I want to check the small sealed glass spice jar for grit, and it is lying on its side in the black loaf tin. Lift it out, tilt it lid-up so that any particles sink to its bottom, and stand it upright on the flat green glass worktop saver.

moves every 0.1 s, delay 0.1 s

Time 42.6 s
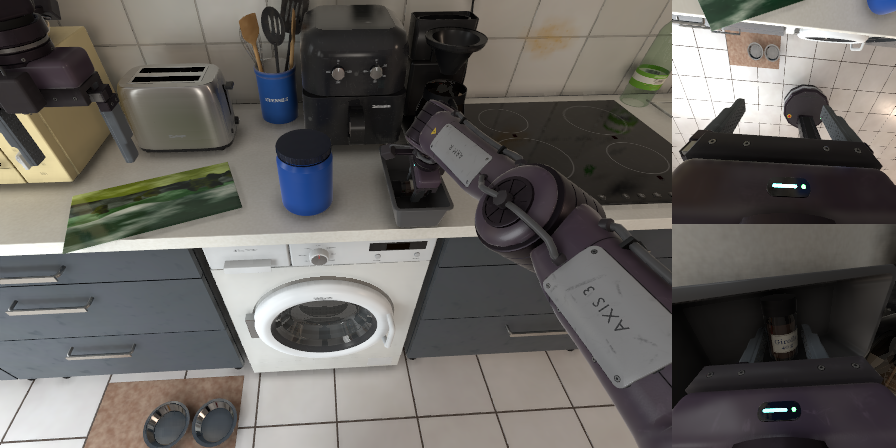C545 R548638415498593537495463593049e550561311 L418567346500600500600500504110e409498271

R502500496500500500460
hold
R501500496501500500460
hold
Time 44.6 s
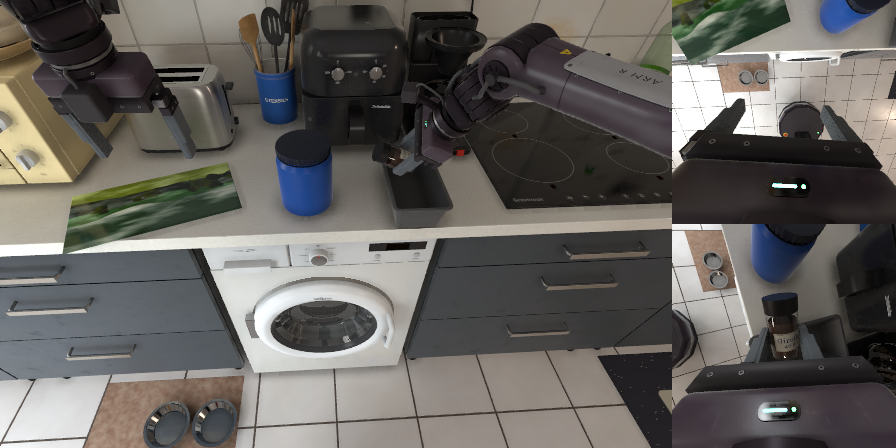C545 R529602394453581536515467593040e592540300 L438569353506598520600496491110e404500269

R468489486499500526500 L535501511513508497500e491513507
R469490486498500525500 L534501511513508497500e494510506
R469491487498500525500 L533501510513508497466e496507505
R469491487499501525500 L532501510513509497500e497506505
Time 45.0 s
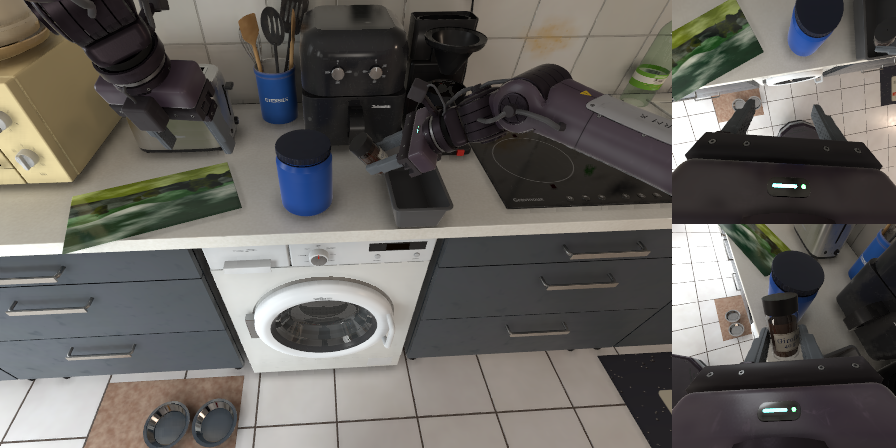C545 R515598389427558535526476594040e601550295 L454569358513592537597495478074e400504270

R470492487499501525500 L531500510513509497500e498506505
R471492488499500525500 L531500509513508497500e500507507
R471492488500500524500 L532500509513508497500e501507508
R471492488500500522500 L532500510513508497500e503506510
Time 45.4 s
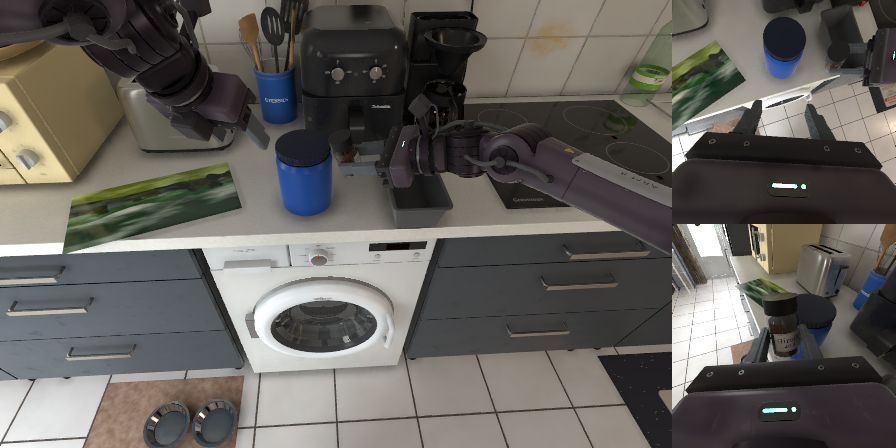C545 R502594384411528536534489593040e604563292 L468570363523582552594497465062e399506272

R473493488499500519500 L531501509512507497500e505505511
R476493489499501516500 L528500507510506497500e507504511
R480493490500501511500 L522500505506504498500
R485494491500500506500 L517500503503502499500
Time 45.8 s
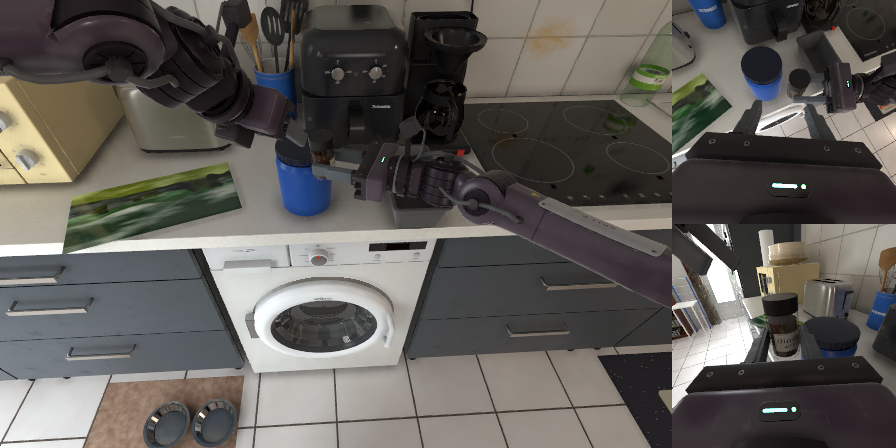C545 R491591380407504536536499593040e601575291 L481570367532572562589499455062e401508276

R492496495 L509500501502501500500
hold
hold
hold
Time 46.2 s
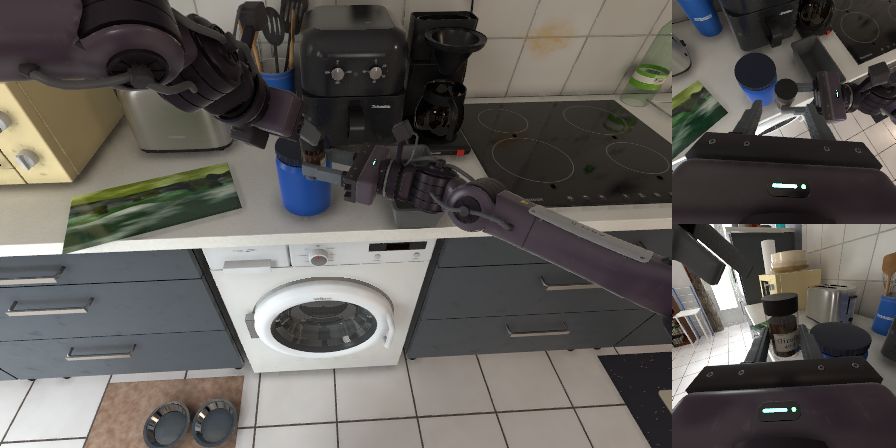C545 R488590379407500536536500593040e599578291 L485571368532571563589500454062e404508278

R500499498
hold
L499498498
L499498497
hold
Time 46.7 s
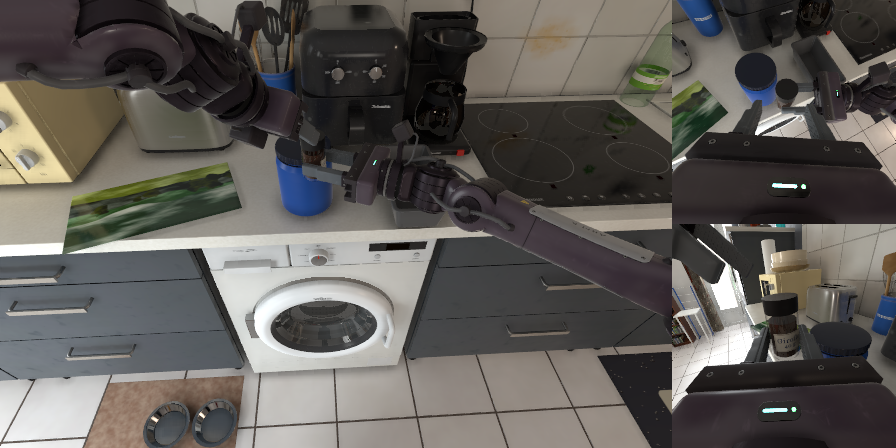C545 R488590378407501536536500593040e599577291 L484570368532570563589500454062e403508278

hold
hold
L503505504
L506511509499500499500
L509517513
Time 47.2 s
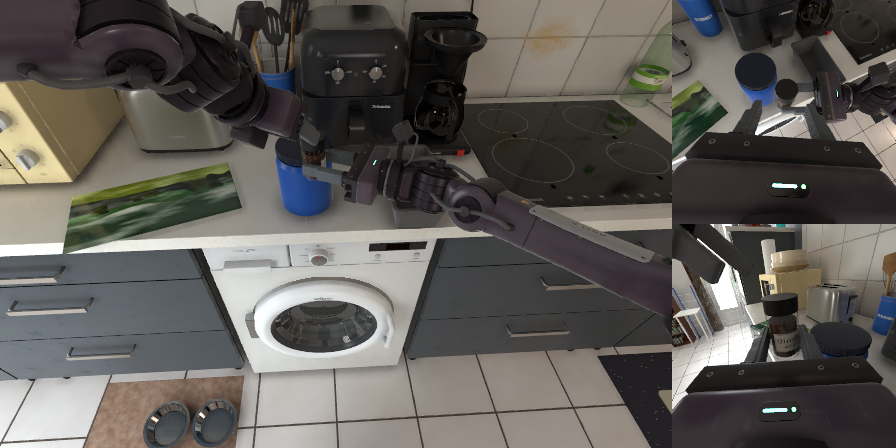C545 R488590379407501536536500593040e600578291 L485571369532570563589500454062e404509279

L510520516
L510520515e516509517
L508517512e514507514
L506513509
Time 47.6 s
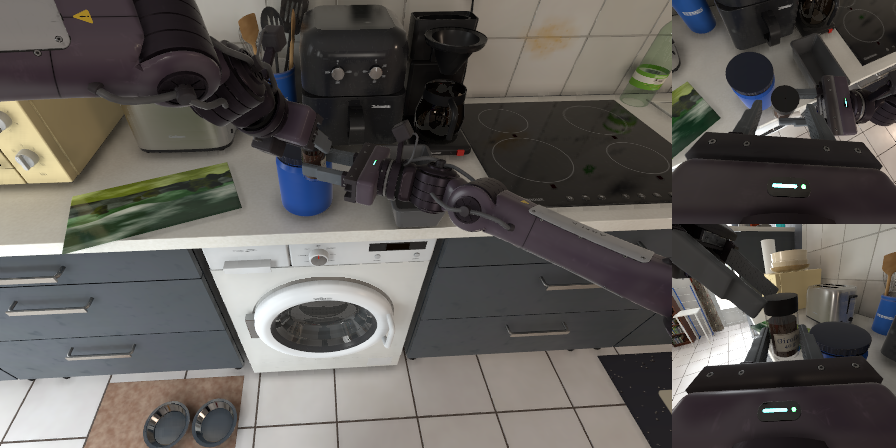C545 R488590378407501536536500593040e599577291 L489580376533571562589499454062e409512285

L504509507
L503506504
L501503501
L500500500
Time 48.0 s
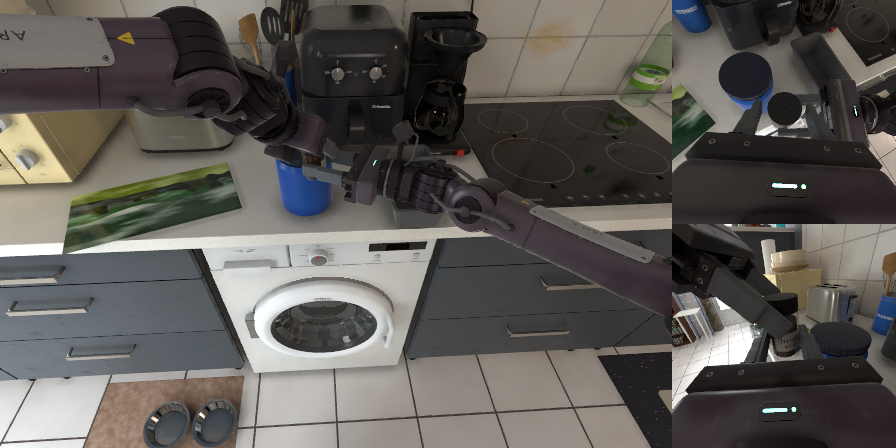C545 R488590378407501536536500593040e600578291 L492585380533571562589499454062e413515289

hold
hold
L499499498500500500460
L499499498500500500460
L499499499500500500460
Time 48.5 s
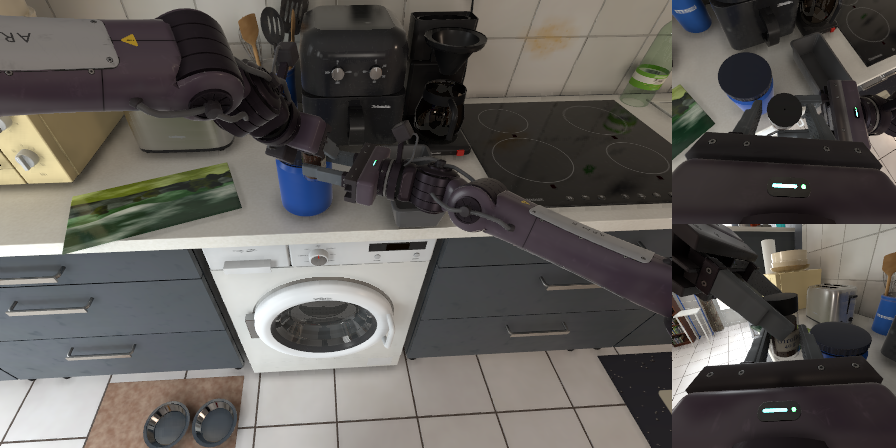C545 R488590378407501536536500593040e599577291 L492585380533571562589499454062e413515289

hold
L500500498
L500500498500500500460
L500499498500500500490
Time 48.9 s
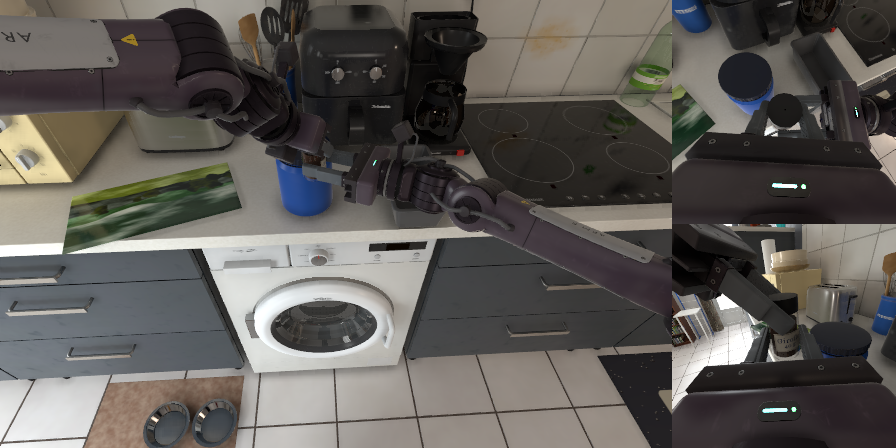C545 R488591378407501536536500593040e599577291 L492585380533571562589499454041e413515289

L500499498500500500490
L500499498500500500490
hold
R499499499
hold
hold
hold
hold
R499499499500500500534
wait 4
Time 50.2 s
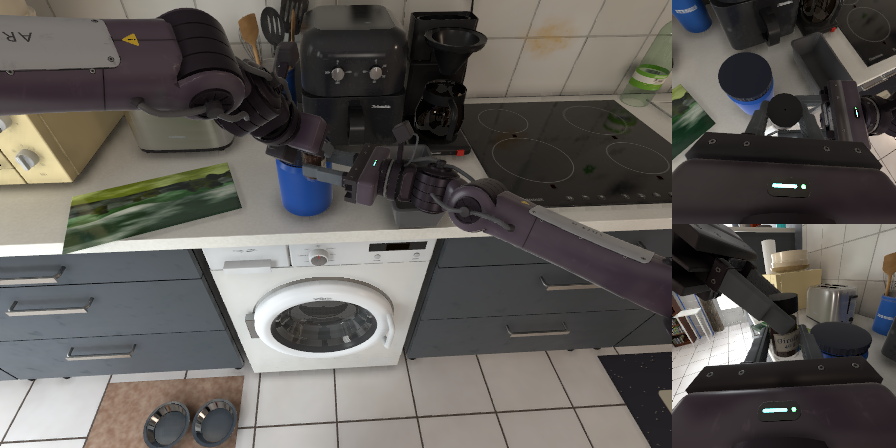C545 R488590378407500536536500593046e599578291 L492585380533571562589499454041e413515289

hold
hold
hold
L499499499
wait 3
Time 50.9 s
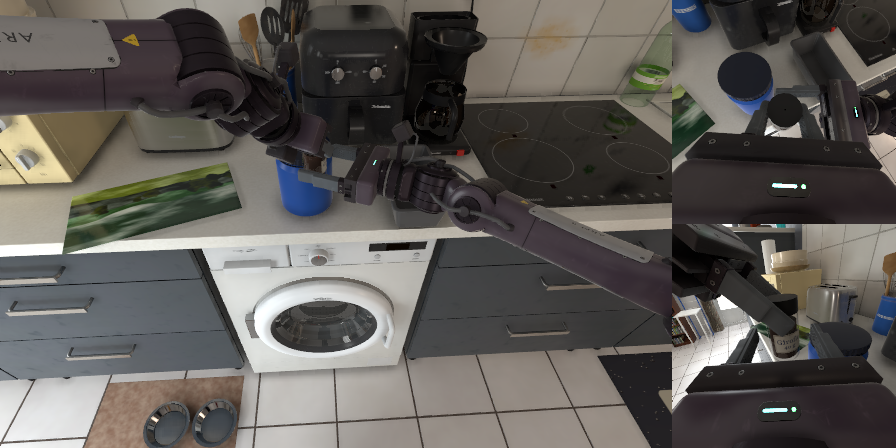C545 R488590378407500536536500593074e599578291 L492585380533571562589499454041e413515289

hold
hold
R499499497
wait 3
R506499496500500500535 L493499501
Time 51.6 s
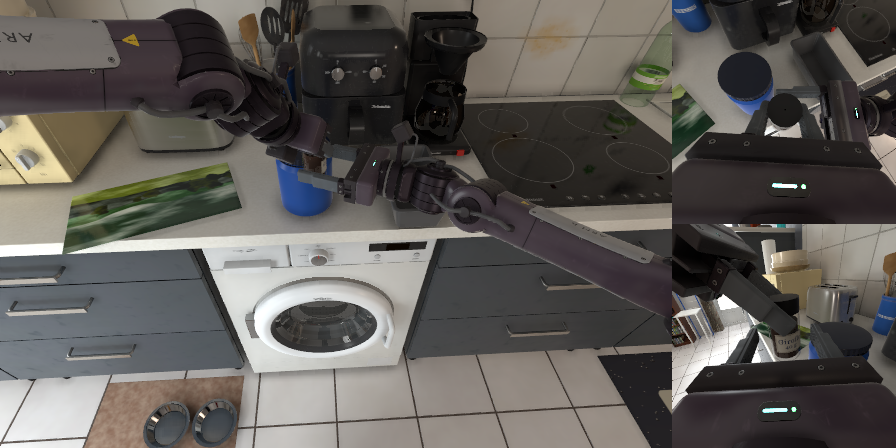C545 R488590378407500536536500593074e599578291 L492585380533571562589499454041e413515289

R513499493 L485499504
R520499491 L476499506500498500500
R524499489 L469499508500497500500e489503496
R524498489 L461501511500496500500e487504494
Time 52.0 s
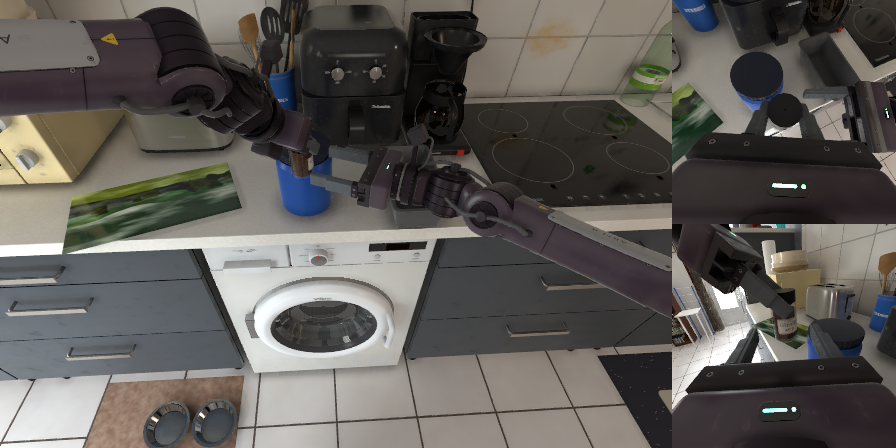C545 R495590375407501536536500593076e604577288 L484585383532571563590499456041e410516288

R521498490 L455502513501494500500e486506494
R516499493 L450505514501493500500e482513496
R510499495 L448506515500493500500e481518497
R504500497 L448509515500492500500e485516498
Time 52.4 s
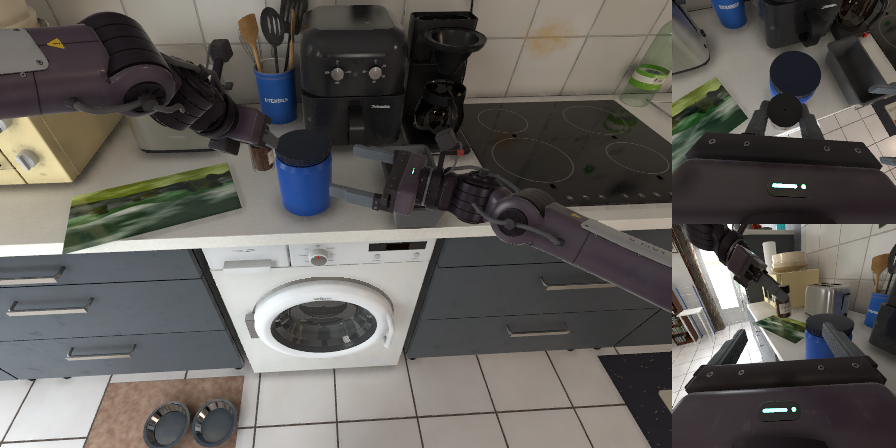C545 R504590372407501536536500593109e610575282 L464587389526571566593499464041e402519285

L449510514500492500500
L449511513500492500500e488518499
R500499498 L449512513500492500500
L450514513501492500500
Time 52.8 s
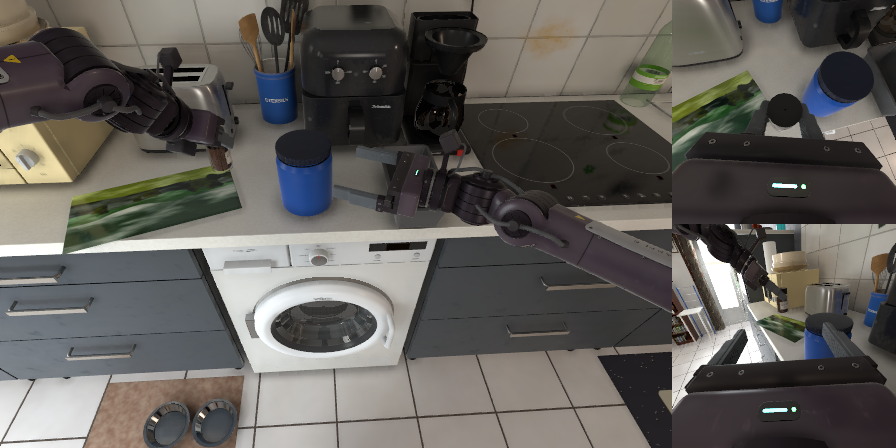C545 R504590372407501536536500593109e611575281 L442592396518571568597499475041e395526283

L451515512501492500500
L451516512500492501500
L452517512500492501500
L453520512501492500500
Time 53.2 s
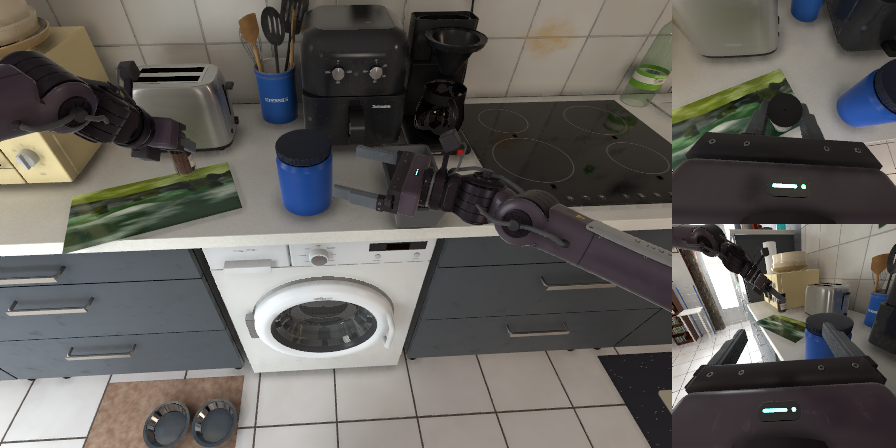C545 R504590372407501536536500593109e611575281 L420599403509571570599500487041e392532283

L453521512501492500500
L456522511500492500500
L461523509500493500500
L469523507501495501500
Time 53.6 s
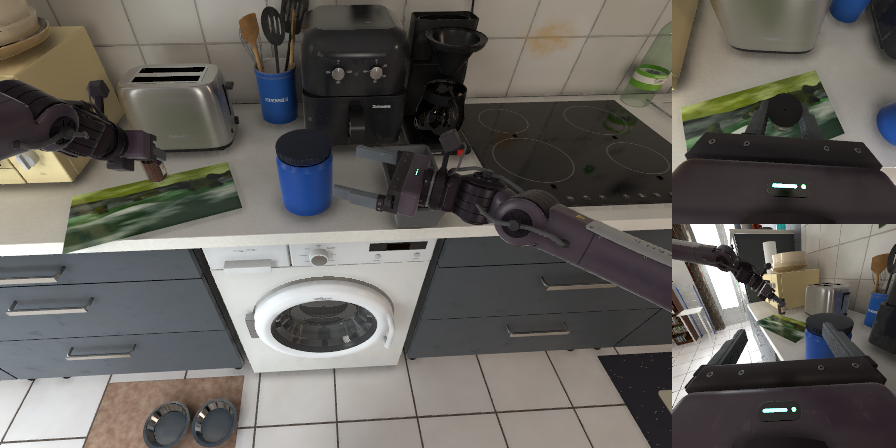C545 R504590372407501536536500593109e611575281 L400610409501571570600499499041e392540285

L478521505501496501500
L488518502
L494514500500499500500
L498507499
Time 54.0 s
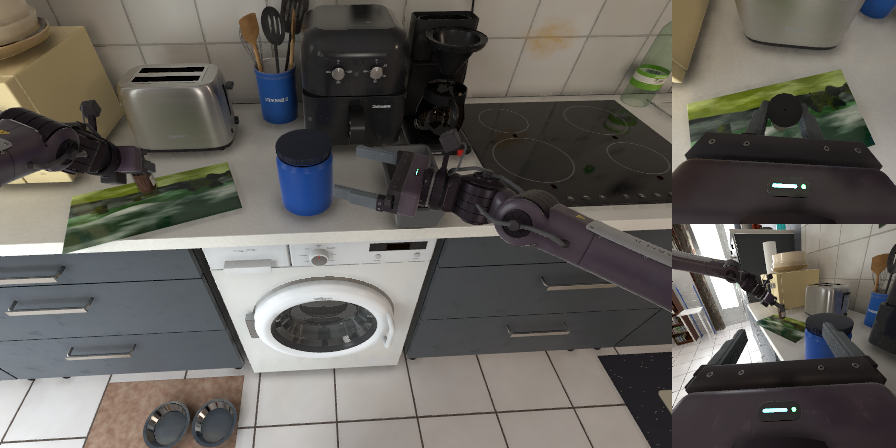C545 R504590372407501536536500593109e611575281 L391620411497571570600500504041e395547289

hold
hold
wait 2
R501499499
L502498498
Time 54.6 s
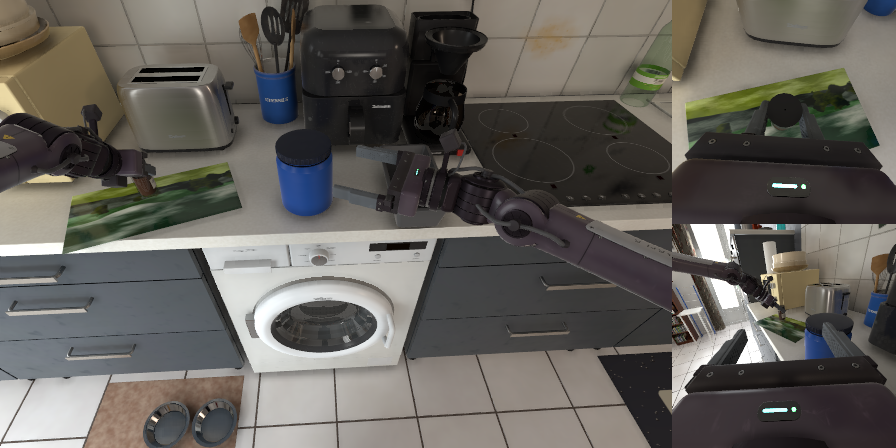C545 R504590372407501536536500593109e611575281 L390621412497571570600500504041e395548289

R502499499
hold
hold
hold
R500499499 L501503498
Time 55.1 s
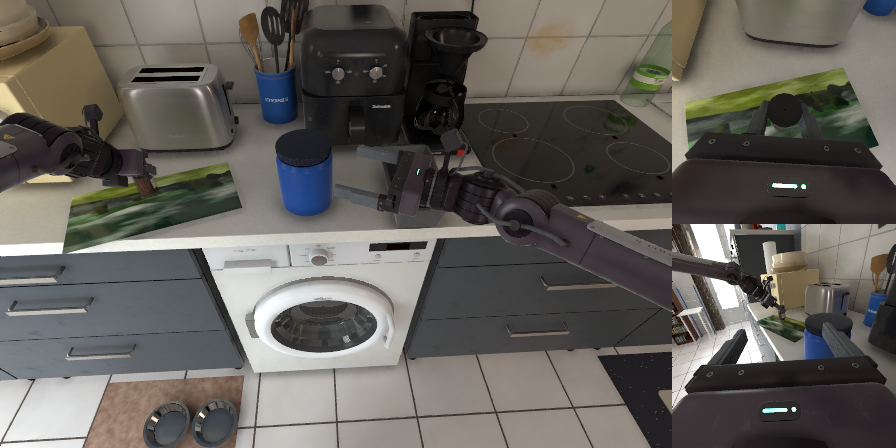C545 R505590372407501536536500593109e611575281 L391621412497571570600500504041e395548289

L501509498
L501512498
L500511498
L500508498
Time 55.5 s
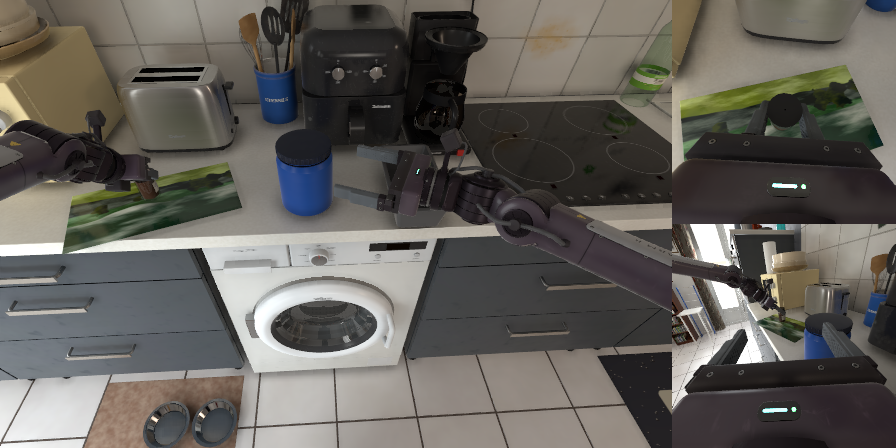C545 R505590372407501536536500593109e611575281 L391625412497571570600500504041e396550290

L501506498
L501504498
L501503498
hold
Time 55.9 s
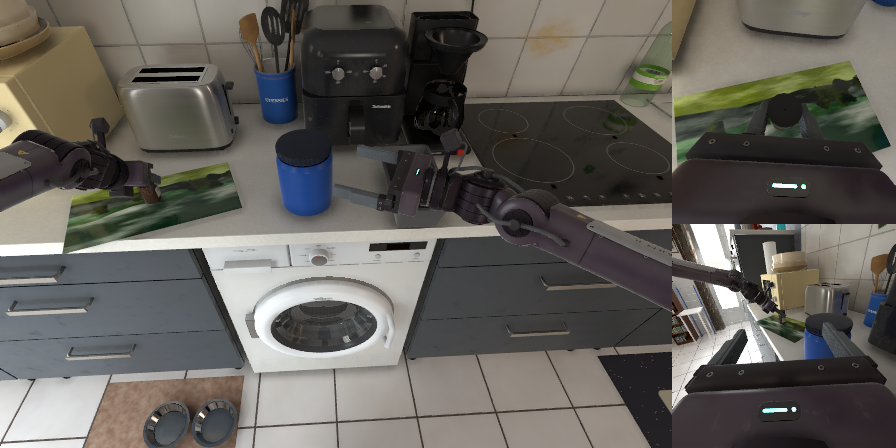C545 R505590372407501536536500593109e611575281 L391627412497571571600500504041e396552290

hold
L500503498500500500530
hold
hold
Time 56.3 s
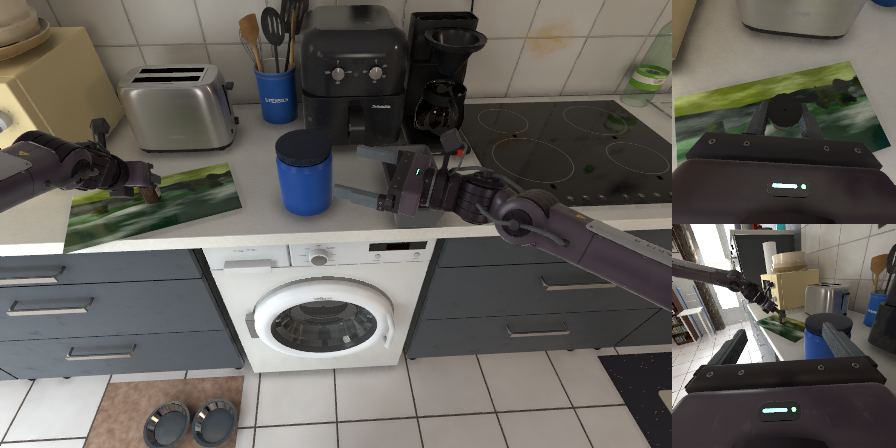C545 R505590372407501536536500593109e611575281 L390628412497570571600500504042e396552291

hold
hold
L501498497
L501497497500500500539
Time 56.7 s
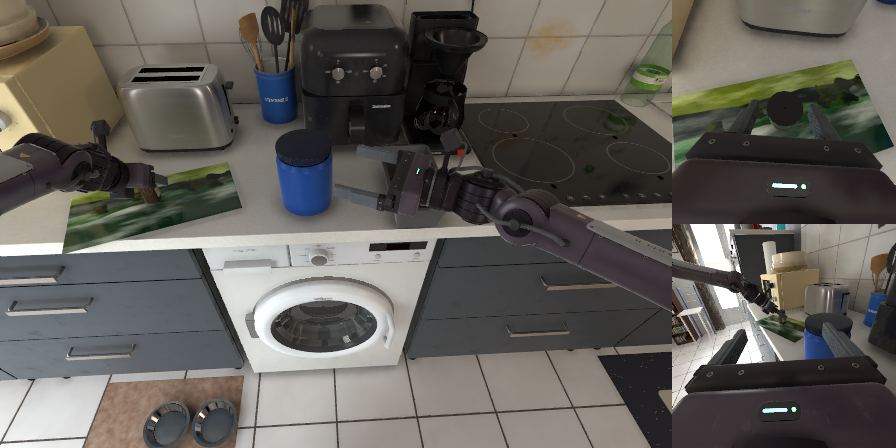C545 R505590372407501536536500593109e611575281 L391629412497571571600500504071e396553290

L501495494e501495501
L501491490
L501485485
L501481480
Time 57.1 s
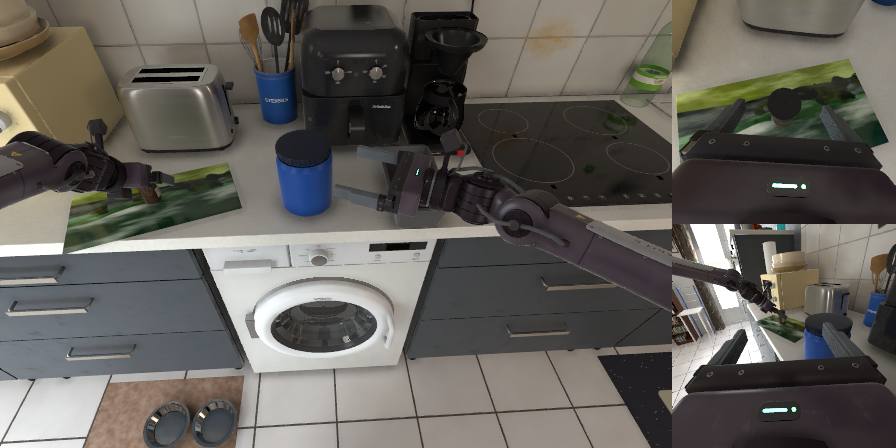C545 R505590372407501536536500593109e611575281 L391626409497571571600500504110e394550288

L501477476
L502474474e481492478
L502476476e484494479
L501480479
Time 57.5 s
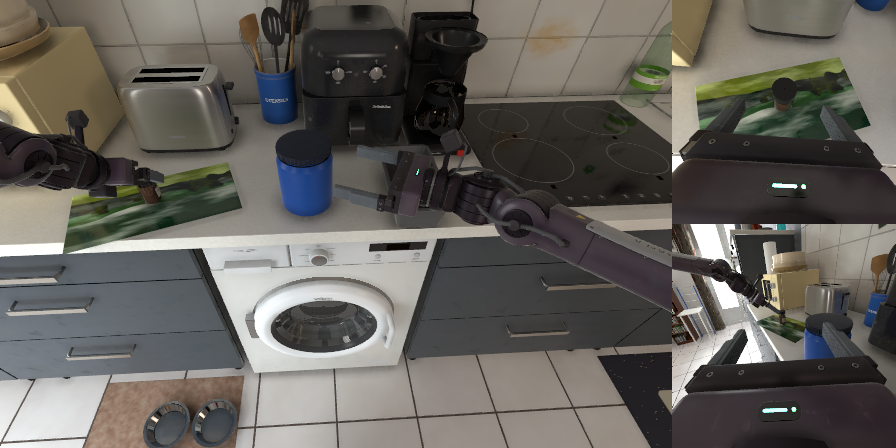C545 R505590372407501536536500593109e611575281 L391616399497571571600500504110e385544279

L501485484
L502489489
L502494494
L501497497
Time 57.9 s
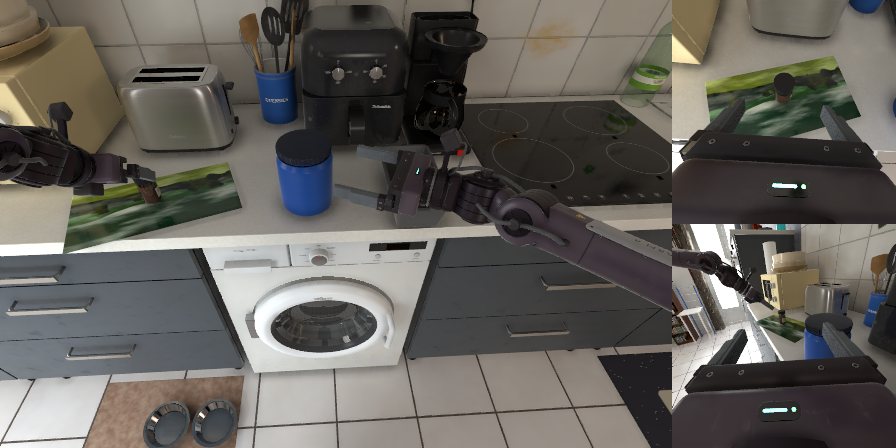C545 R505590372407501536536500593109e611575281 L392610393497571571600500504110e380542272

hold
hold
L500499499
hold
hold
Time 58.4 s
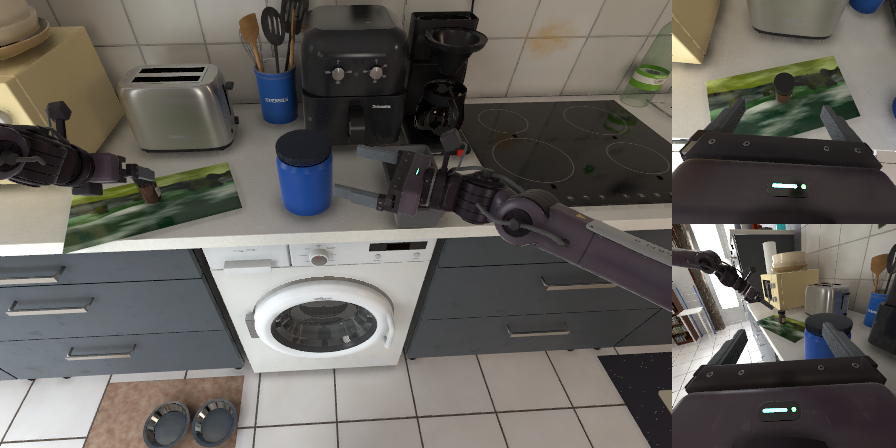C545 R505590372407501536536500593109e611575281 L391610393497571571600500504110e380542271

hold
hold
hold
hold
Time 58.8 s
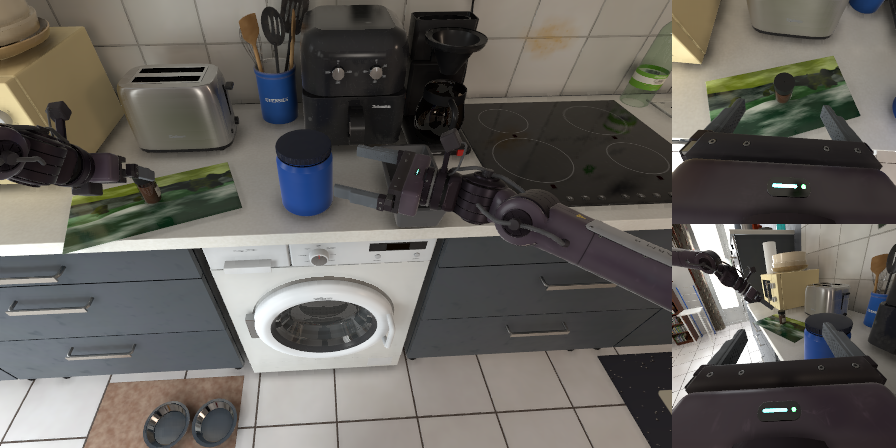C545 R505590372407501536536500593109e611575281 L391610393497571571600500504110e380542271

hold
hold
hold
hold
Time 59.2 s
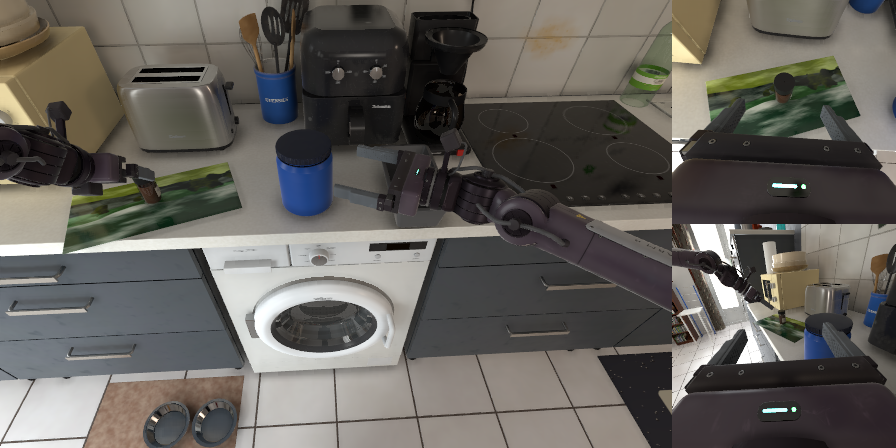C545 R505590372407501536536500593109e611575281 L391610393497571571600500504110e380542271

done
